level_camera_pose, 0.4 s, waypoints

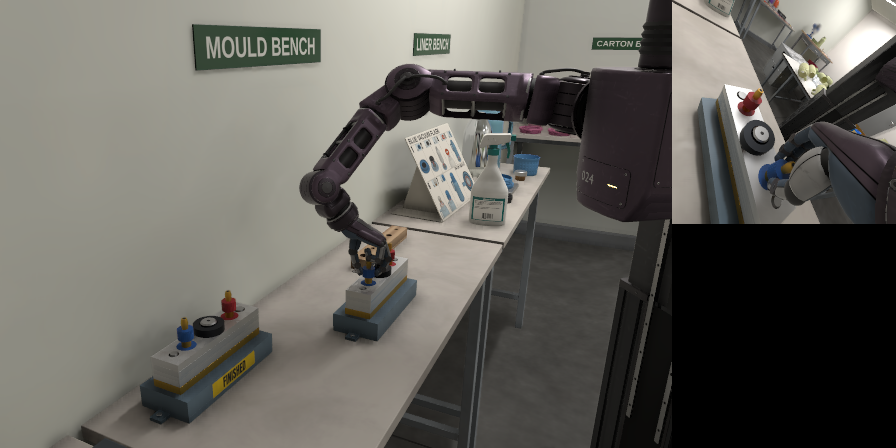R 67 439 1025, 1 100 -3, 99 -1 14, 19, tips 13 24 104, 20 55 105, 5 56 105, -8 34 52, -18 33 48. Base. Camera 559, 0 32 95, 100 0 0
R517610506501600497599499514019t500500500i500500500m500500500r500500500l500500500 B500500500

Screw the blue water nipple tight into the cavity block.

R517610506499600497573499432003t502517494i499493498m500491497r500500497l500500497
